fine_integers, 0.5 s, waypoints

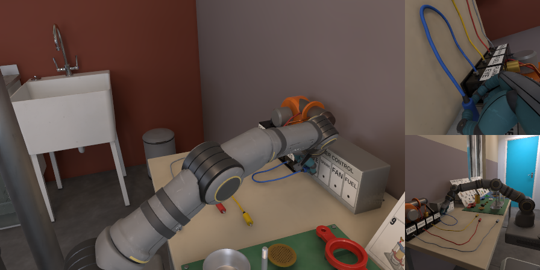R 629 255 31, 40 2 -92, -4 100 0, 4, tips 16 27 90, 16 50 92, 6 38 53. Base. Camera 157 -401 509, 22 88 -42, 96 -26 -6
62894,25481,3113,-560,27342,134,393,1612,2724,9016,1572,4986,9222,552,3767,5271,0,0,0

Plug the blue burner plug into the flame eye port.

62639,25488,3139,-505,27334,132,0,1497,3027,8929,1537,4681,9145,549,3769,5261,-1,-3,1
